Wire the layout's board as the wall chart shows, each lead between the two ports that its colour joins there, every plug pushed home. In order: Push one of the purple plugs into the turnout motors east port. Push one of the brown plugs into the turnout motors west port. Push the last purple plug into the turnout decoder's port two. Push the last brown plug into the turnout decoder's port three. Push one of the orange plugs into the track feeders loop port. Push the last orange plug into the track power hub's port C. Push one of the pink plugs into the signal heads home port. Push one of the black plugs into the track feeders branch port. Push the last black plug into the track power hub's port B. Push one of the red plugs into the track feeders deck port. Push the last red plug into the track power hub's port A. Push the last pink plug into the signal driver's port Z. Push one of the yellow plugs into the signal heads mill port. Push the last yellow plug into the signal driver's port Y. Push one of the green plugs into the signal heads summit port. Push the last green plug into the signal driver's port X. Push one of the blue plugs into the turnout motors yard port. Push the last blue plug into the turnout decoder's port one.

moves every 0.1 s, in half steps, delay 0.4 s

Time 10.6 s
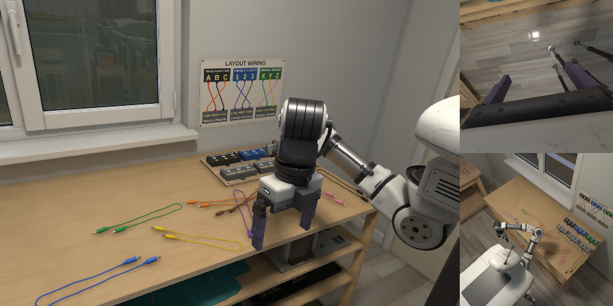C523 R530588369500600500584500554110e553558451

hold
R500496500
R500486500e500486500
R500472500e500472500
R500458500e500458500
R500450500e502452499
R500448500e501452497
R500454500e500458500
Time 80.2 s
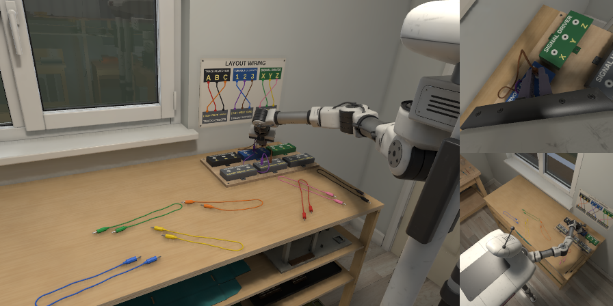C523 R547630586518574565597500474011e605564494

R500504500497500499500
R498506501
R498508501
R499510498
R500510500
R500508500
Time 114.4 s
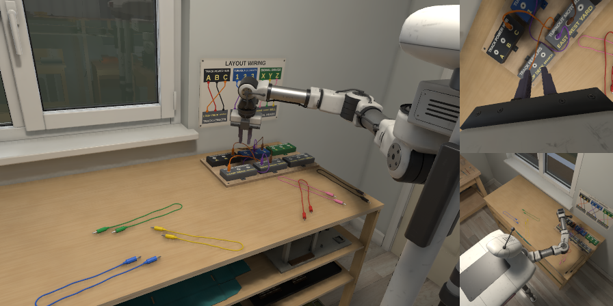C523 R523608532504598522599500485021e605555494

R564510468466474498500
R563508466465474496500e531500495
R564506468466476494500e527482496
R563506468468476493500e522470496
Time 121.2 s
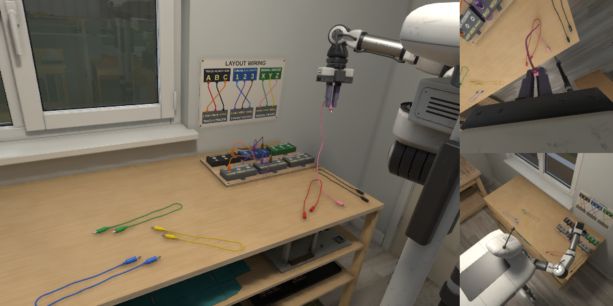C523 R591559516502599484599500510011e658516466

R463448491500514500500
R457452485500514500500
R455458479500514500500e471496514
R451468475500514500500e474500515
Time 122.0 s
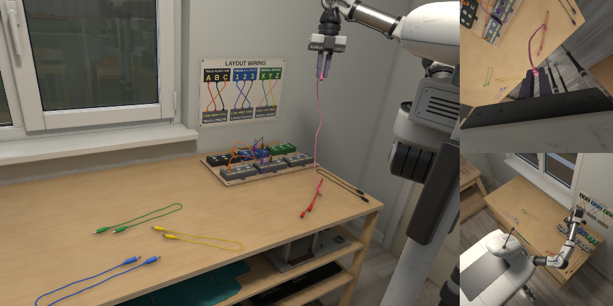C523 R577535513498599484599500489011e646508470

R434504454498518501500e474508519
R426508446500520500500e470510521
R419510441500522500500e462516527
R412516435500524500500e456512525
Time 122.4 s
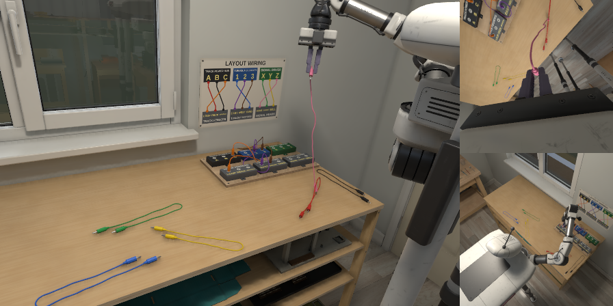C523 R566532505497599484598500479011e640508472

R409522434501524502500e450516526
R415536436500522500500e449524528
R425554444500518500500
R458580471500512500500
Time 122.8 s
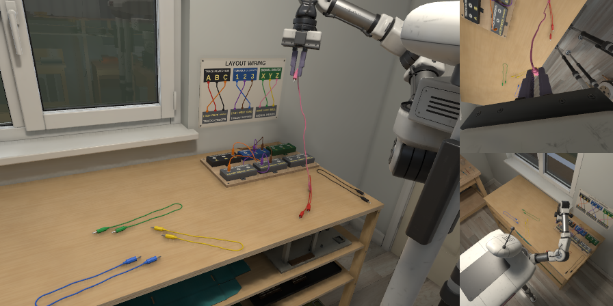C523 R550534494495599485594500465011e634509476

R495598503504506500500
R533602533509502496500
R554594550516502492500
R562586562519500489500
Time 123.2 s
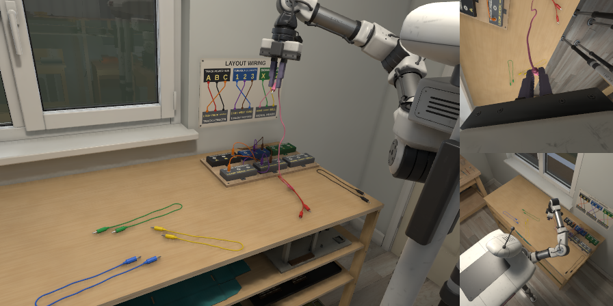C523 R533543482493599486588499452011e624513481

R562580570523500487500
R560574580525500486500e533506491
R557568588526500485500
R555560594526500485500
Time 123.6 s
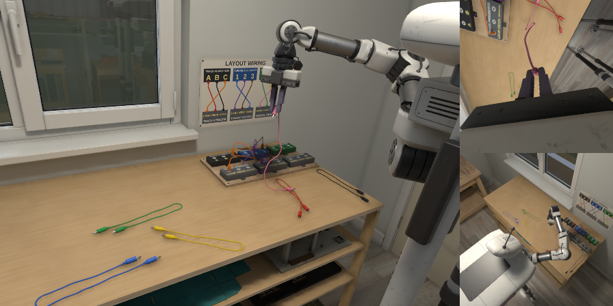C523 R540563489496600494586500450011e630520483

R550556598526500485500
R547550604525500486500
R544546608525500486500
R543542610526500485500
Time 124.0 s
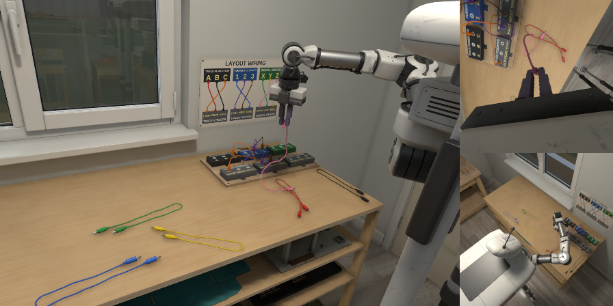C523 R552578506506599511587500450011e637523482

R541540611526500485500
R540542609526500485500
R539546607525500486500
R536554600525500486500
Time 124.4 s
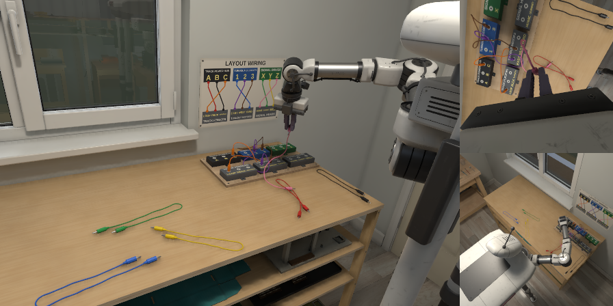C523 R562588527516595527587500450011e638525482

R532560591524500489500
R526564574520500491500
R521566559516500492500
R512564541511500495500
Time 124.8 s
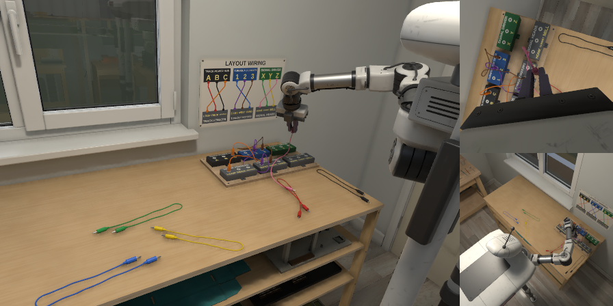C523 R571598549525587543586499450011e636529485

R506560528507500497500
R503556516505500497500
R503552507
R501544502
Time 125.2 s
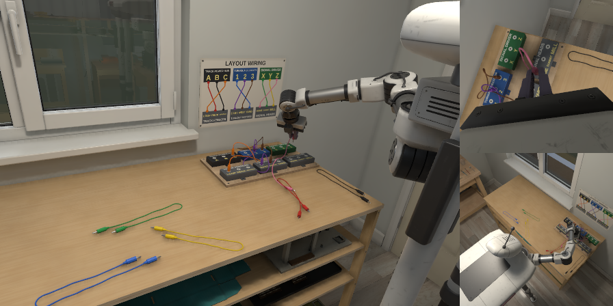C523 R576611563531579553586500450011e632536488

R500536500
R500526500
R500516500
R500508500
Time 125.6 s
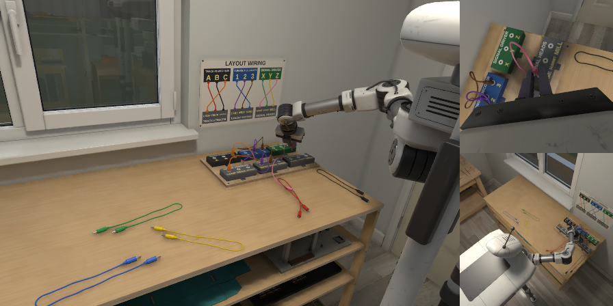C523 R577622566532577555586500450011e630543490

hold
hold
hold
hold
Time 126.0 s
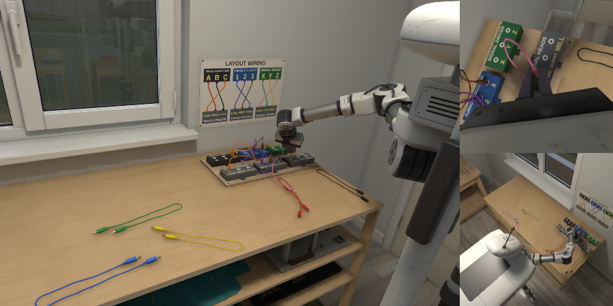C523 R577627566532577555586500450011e629546491

R500512500502500499500
R502522499504500498500
R502524499e501522502
R500514500e503516501
R500510500e498506501
R500508500e498504501
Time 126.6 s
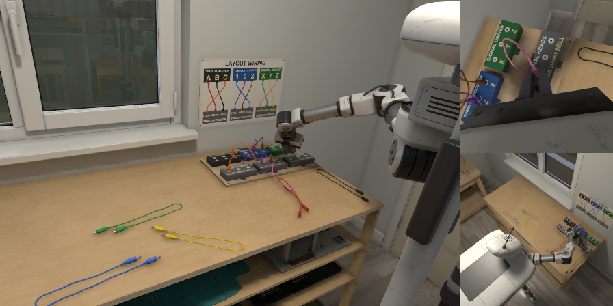C523 R577629566533576556586500450011e629547491

Re500504500
hold
hold
hold
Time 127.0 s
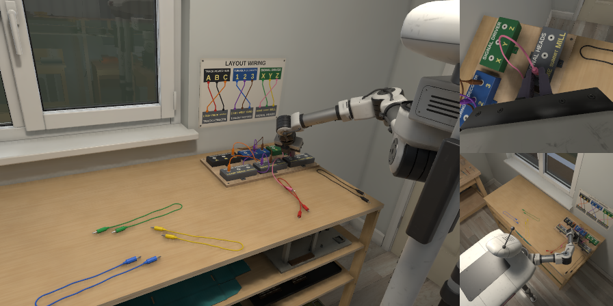C523 R577632566533576557586500450011e629549491

R500508500
R501512502
R501518502
R502522504500500500500
R502522504
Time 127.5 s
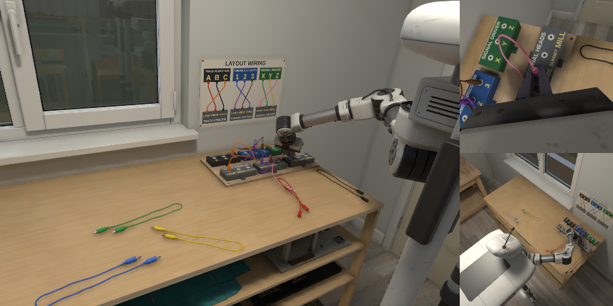C523 R577632566533576557586500450011e629550491

R502526504
R502526504
hold
R501508502
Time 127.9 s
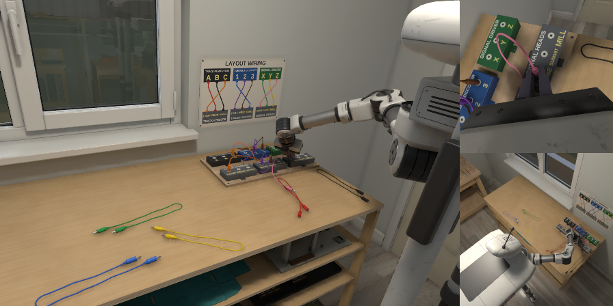C523 R577634566533575557586500450011e628551491

R500500500
R500498500
R500496500
hold
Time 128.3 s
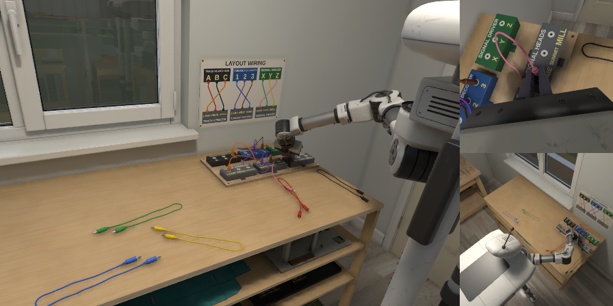C523 R577635566534575558586500450011e628552491

hold
R500496500500500500510
R500498500
hold
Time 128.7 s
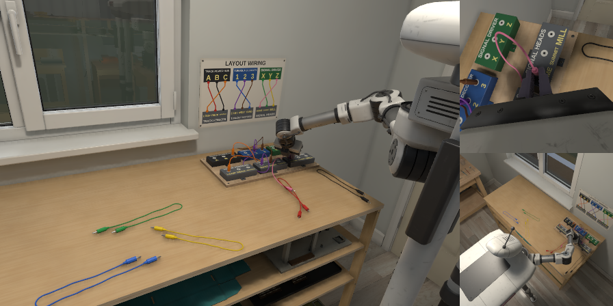C523 R577635566533575557586500450011e628551491

R499496498
R493486490
R488472479
R479446459
R475426441496498502500
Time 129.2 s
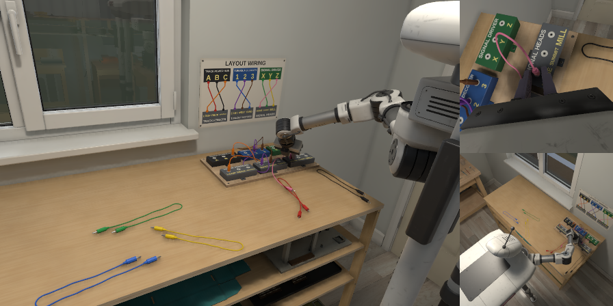C523 R577634566533575557586500450021e628551491

R480416430486494507500
R496418425475490512500
R512422422467486515500e577454462
R526428419464486517505
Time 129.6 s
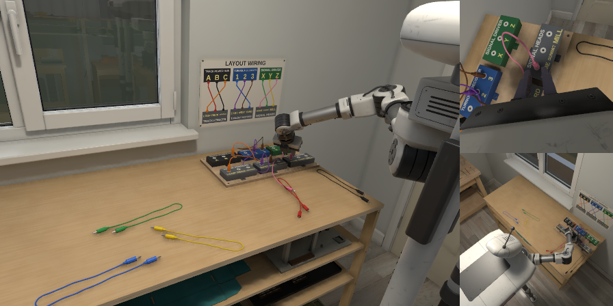C523 R574627560533576557587500450021e629547491

R542436421464486517500
R555442424463486515500
R560446425465486514500
R556452432466488512500
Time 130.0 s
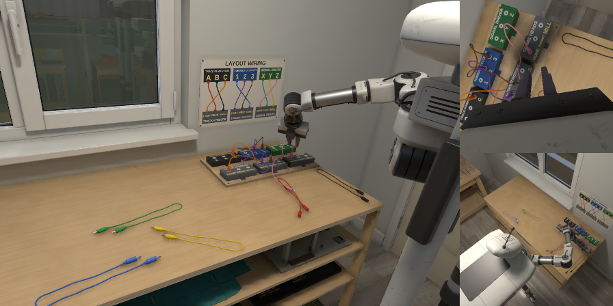C523 R574610544521587545590500457021e639535485

R542464449477492508500
R529478467488496503500
R515490484
hold
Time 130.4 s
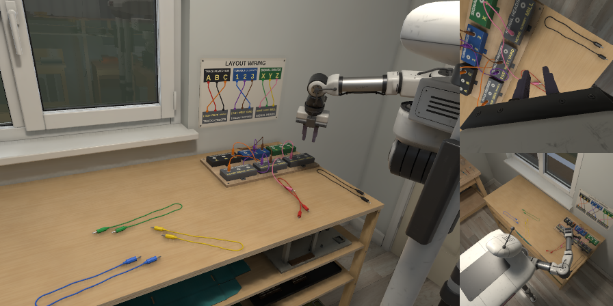C523 R584598529508597524594500466026e656530474

hold
hold
hold
hold
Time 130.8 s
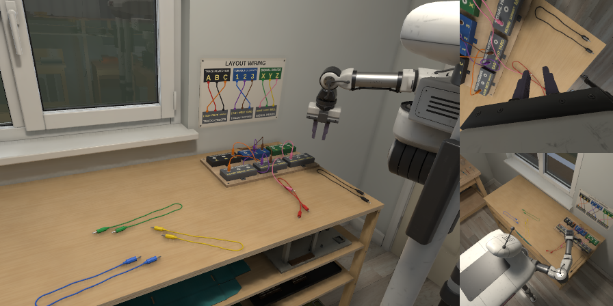C523 R589594523505598517595500468026e664528468

R500502500
hold
hold
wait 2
R496502497499502503500
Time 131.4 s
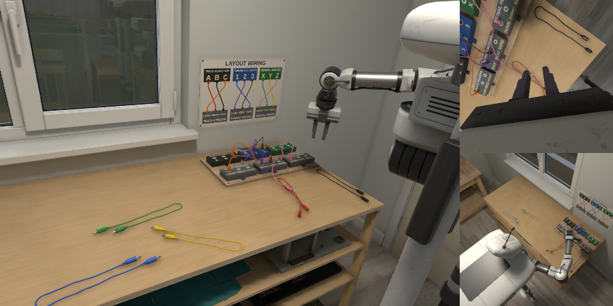C523 R589594523506598517595500468026e664529468

R491504491496504506500
R484504485493506510500e502502499
R477506480489508514500e499496498
R470506474486510518500e499496498
R464506470483512521500e503498496
R457504465481516526500e503498496
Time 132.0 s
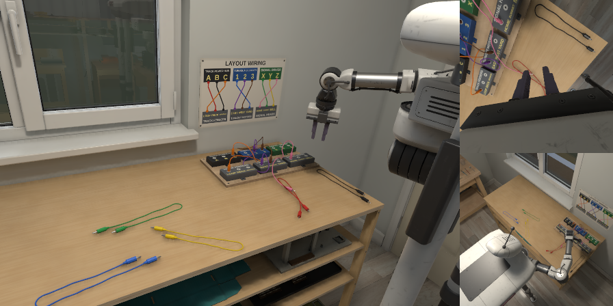C523 R589595522504599516594501467026e664529468

R450502459479520530500e503500496
R444496456473526532500e503500496
R439490456470530534500e504496494
R434482458466534536500e504494494
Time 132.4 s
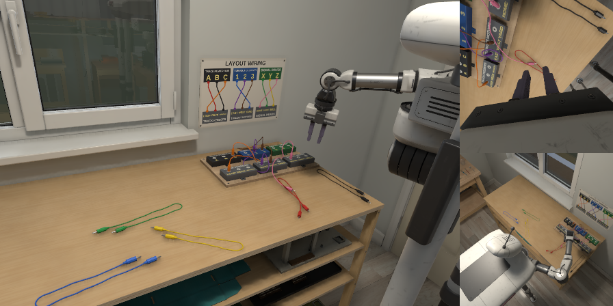C523 R583596517493600507591509460026e664529468

R430472460463538539500e506496493
R428464465459542539500e507498492
R430456473457546540500e507498492
R429446485452552540500e507498492
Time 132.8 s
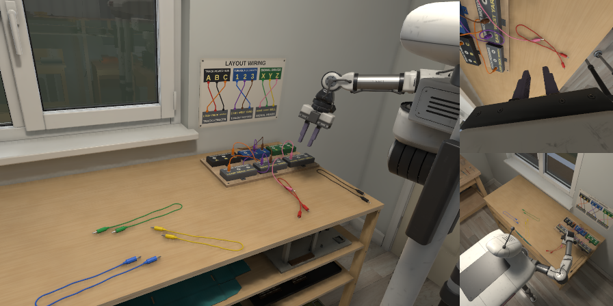C523 R572595509472596492580519443026e665528467

R433440498448556540500e507496492
R437438512444560540500e506496493
R441440525443564538500e504496494
R445446539442566536500e500494496
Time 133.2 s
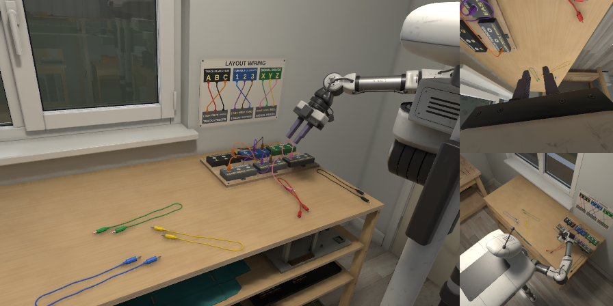C523 R557589502443580481554518418026e666527465

R453464551445568533500e496492500
R461488558450570526500e491490504
R473516559455570517500e486486507
R485540553459570506500
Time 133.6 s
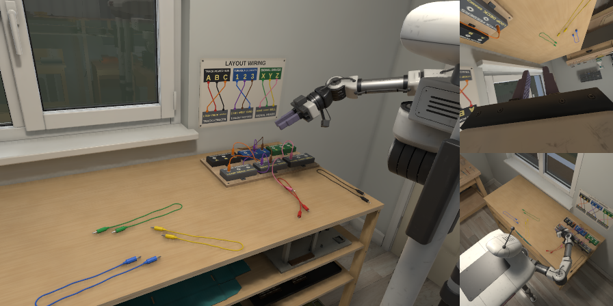C523 R544576503417554485513492401026e666525464

R500556547459570497500
R514562540453574493500e475484514
R530564537445580495500e475482512
R548564531434588500500e474482510
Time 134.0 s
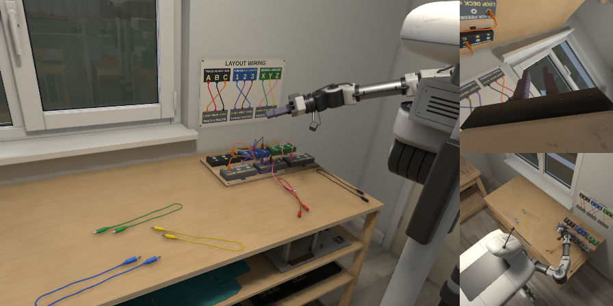C523 R536573514408536512472456415026e664523465

R562556524426598508500e481486507
R576548522425606513500
R587540517426612517500
R597536514431614517500
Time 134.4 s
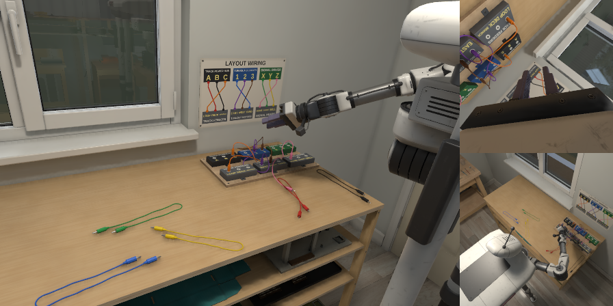C523 R538585523423548543436435459026e660520467

R606532510437616516500
R617530505443616511500
R622524496448614507500e510510498
R621520490451610503500e516518497
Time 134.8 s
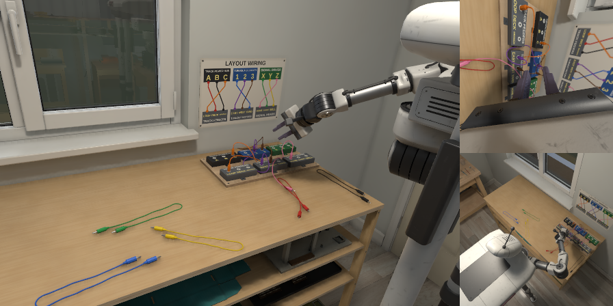C523 R553595528456570557444430544026e657519468

R615514481452602501500e519524498
R605508475454592497500e521528497
R594504469458580495500e520526495
R584500467460570495500e519524493
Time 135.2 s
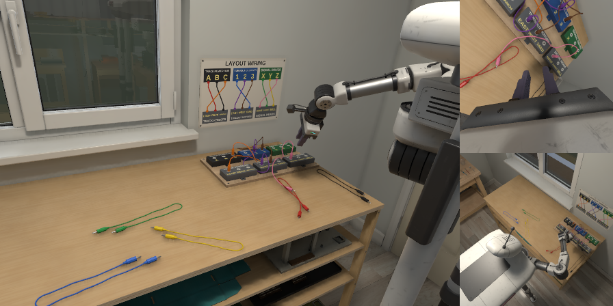C523 R576601528492589544508456590026e659520468

R571494467463562495500e517522494
R558490468467554496500e517520494
R545490470470544497500e515520495
R536488474474536497500e510516498
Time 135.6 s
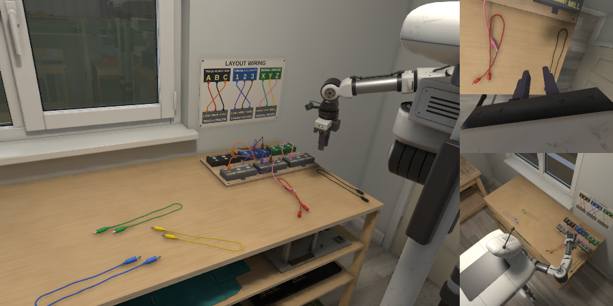C523 R598604523512599511565483574026e663525466

R528490480479528499500e509514496
R521490484484520499500e507510497
R515494489488514499500
R506496495
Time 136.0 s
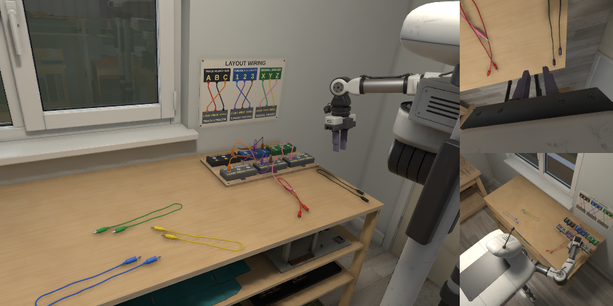C523 R610602516514597482589496546026e667529465

R504500498497502499500
hold
hold
R496500497497498499500
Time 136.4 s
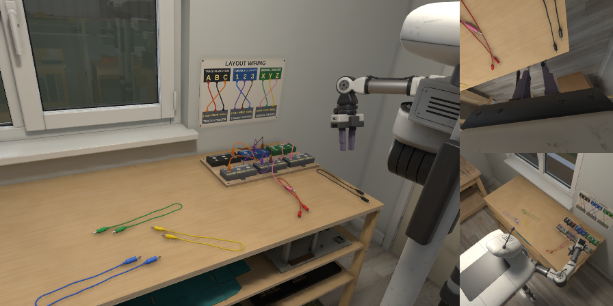C523 R615600512510594468595500532026e669531464

R497504493492494497500
R496514486481488493500
R495528480473484490500
R493544477470480488500e459520544
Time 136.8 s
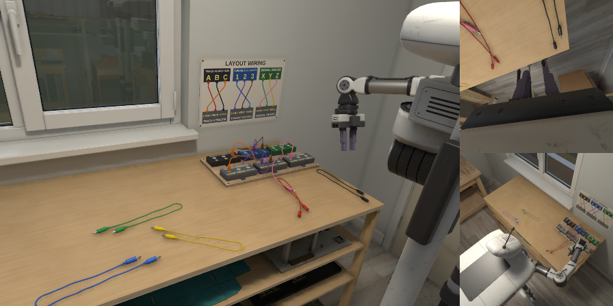C523 R615600512510594467595500531026e669532464

R494558472469478486500e449512546
R497572470468478484500e439508549
R504580471470480483500e438516547
R511586477472480482500e445540543
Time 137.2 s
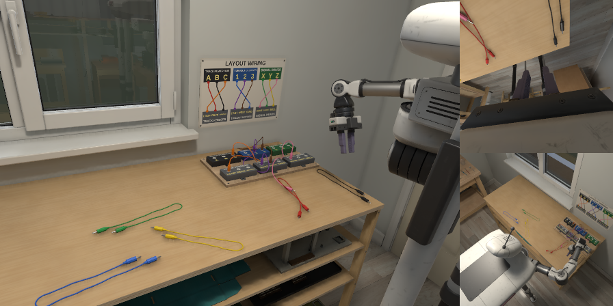C523 R615603509517589458593500537026e665534469

R518584483474482483500e457556536
R519572489484488490500
R519552493493494494500
R514532498
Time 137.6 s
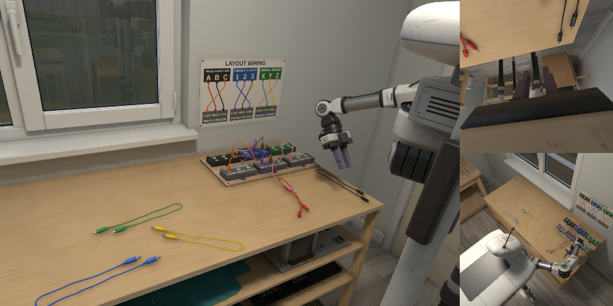C523 R614617503533575443586500551026e653537478

R509518500
R503508501
hold
hold
